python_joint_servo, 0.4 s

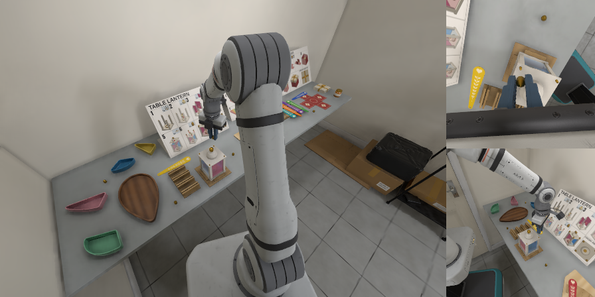R joints -4 26 103 0 51 -137, 579 34 192, 0 0 -100, -64 -77 0, 13. Torso joints 485. Base. Head -14 47. Camera 0 131 736, 66 -17 -73, -24 -97 0
arm.servo_j([-0.063, 0.451, 1.800, 0.003, 0.888, -2.386])
arm.gripper.move(0.013)
torso.move(0.485)
base.move(0.000, 0.000, 0.000)
head.move(-0.245, 0.820)

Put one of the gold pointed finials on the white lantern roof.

arm.servo_j([-0.064, 0.467, 1.814, 0.003, 0.860, -2.473])
arm.gripper.move(0.009)
